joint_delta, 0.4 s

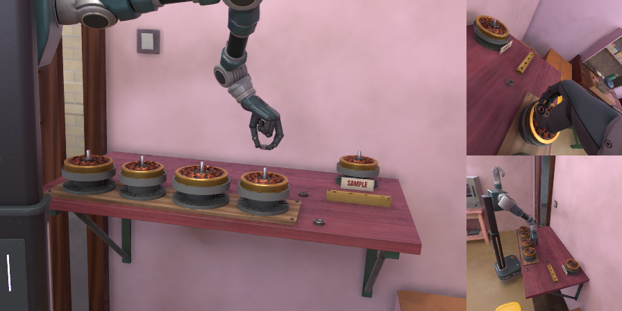R joints 58 112 -100 113 50 -70 134, 173 -607 172, 0 0 -100, -41 -91 0, 22, tips 15 28 124, 24 67 125, 6 64 125, -10 43 55, -22 42 51. Torso joints 847. Base. Camera -1195 -323 478, 96 -14 -24, -13 -99 4

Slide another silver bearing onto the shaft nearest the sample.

R497581474538531496543485t500509498i499494498m500498499r500500500l500500500 T498 B500500500
